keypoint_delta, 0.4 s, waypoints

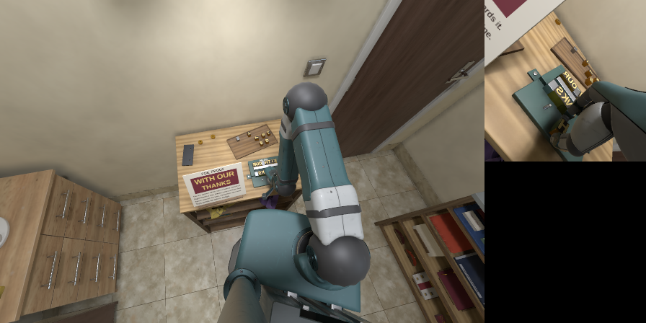R 141 915 356, 13 99 2, -32 2 95, 8, tips 14 31 124, 15 64 125, 7 45 63. Base. Head 14 63. Camera 950, 0 89 45, 100 0 0

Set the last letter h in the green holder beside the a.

R510475530497500508503500492t501508498i501492498m500500500 B500500499 E499500
